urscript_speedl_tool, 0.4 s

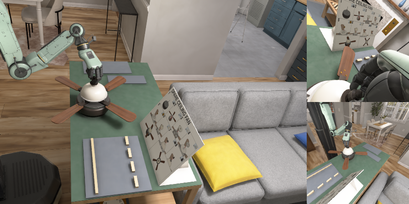R -196 801 1199, 0 100 -1, 72 0 -69, 17, tips 19 38 149, 32 74 150, 7 73 150, -13 51 68. Base. Camera 1014, 10 60 79, 99 -16 0

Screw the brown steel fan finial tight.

speedl(in_tool([0.001, 0.001, 0.002, 0.00, 0.00, -0.13]), a=5)
rq_move(212)
set_thumb([-0.003, -0.040, 0.011])
set_index([0.004, 0.023, 0.006])
set_middle([-0.001, 0.022, 0.007])
set_ring([0.000, 0.000, 0.000])
set_base([0.000, 0.000, 0.000])
